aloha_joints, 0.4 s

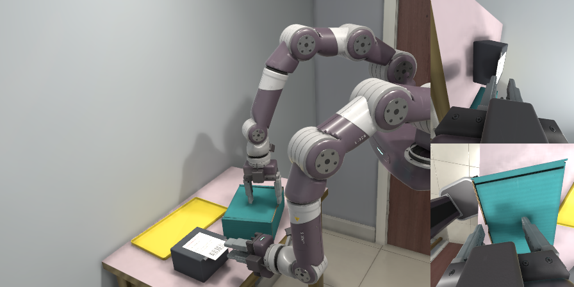R joints -20 53 16 86 3 28 -62, 460 -39 96, -5 1 -100, 98 -19 -5, 79. L joints 23 73 30 79 -55 -82 88, 544 201 94, 83 -52 -17, 14 -10 99, 24. Torso joints 807. Base. Camera 411 1091 777, 15 -91 -39, -99 -11 -12
[0.409, 1.278, 0.523, 1.381, -0.965, -1.423, 1.530, 0.25, -0.346, 0.929, 0.274, 1.497, 0.050, 0.487, -1.076, 0.84, 0.807, 0.000, 0.000, 0.000]

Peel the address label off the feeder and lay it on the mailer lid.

[0.342, 1.348, 0.481, 1.293, -0.899, -1.389, 1.582, 0.25, -0.318, 0.895, 0.235, 1.472, 0.037, 0.567, -1.091, 0.08, 0.807, 0.000, 0.000, 0.000]
